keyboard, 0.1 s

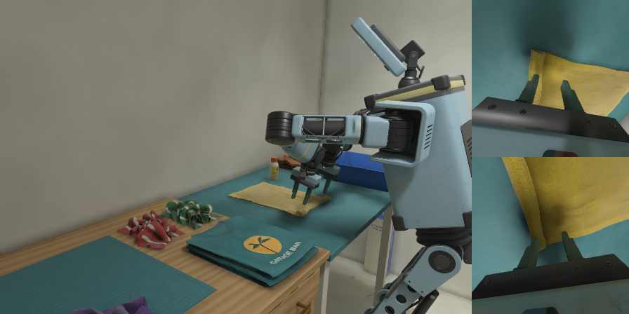R 386 519 1565, -17 98 14, -76 -22 61, 44. L 271 519 1421, -18 97 13, -77 -22 60, 44. Base. Camera 1381, 0 24 97, 100 -2 0

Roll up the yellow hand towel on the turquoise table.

R> f1 z3
